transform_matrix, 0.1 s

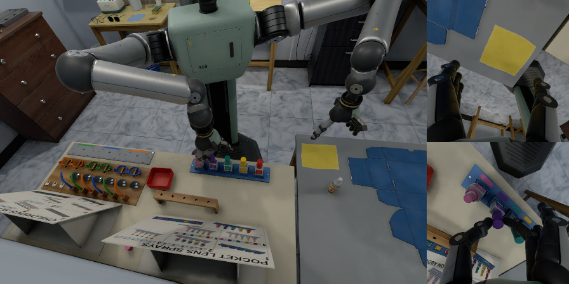R 415 -83 876, -1 3 -100, -47 88 3, 16, tips 0 -18 144, 23 76 146, 0 16 146, -23 76 146. L 418 393 890, -1 0 -100, 4 -100 0, 126, tips 0 76 145, 23 -74 147, 0 -74 147, -23 -74 147. Base. Camera 872 -58 1557, -61 -1 -79, 14 98 -12
right matrix: -0.884 -0.467 -0.013 0.415 -0.467 0.884 0.032 -0.083 -0.003 0.034 -0.999 0.876; gripper: 0.016; thumb: 0.000 -0.018 0.144; index: 0.023 0.076 0.146; middle: 0.000 0.016 0.146; ring: -0.023 0.076 0.146
left matrix: 0.999 0.045 -0.006 0.418 0.045 -0.999 0.004 0.393 -0.006 -0.004 -1.000 0.890; gripper: 0.126; thumb: 0.000 0.076 0.145; index: 0.023 -0.074 0.147; middle: 0.000 -0.074 0.147; ring: -0.023 -0.074 0.147
base: 0.000 0.000 0.000

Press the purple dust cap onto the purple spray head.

right matrix: -0.884 -0.467 -0.013 0.415 -0.467 0.884 0.032 -0.083 -0.004 0.034 -0.999 0.875; gripper: 0.017; index: 0.023 0.075 0.147; ring: -0.023 0.075 0.147
left matrix: 0.999 0.045 -0.006 0.419 0.045 -0.999 0.004 0.393 -0.006 -0.004 -1.000 0.890
